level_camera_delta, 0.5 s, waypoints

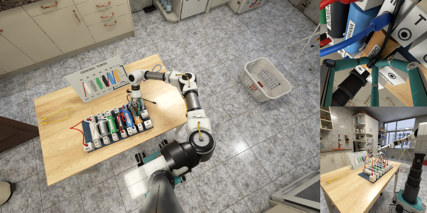R -170 1048 339, 0 75 -66, 88 31 35, 8, tips 0 -15 199, 4 7 196, -5 7 197. Base. Camera 1121, 0 93 36, 100 0 0

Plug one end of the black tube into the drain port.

R505457517517496530492t500518494i494487495m507488495 B500500500
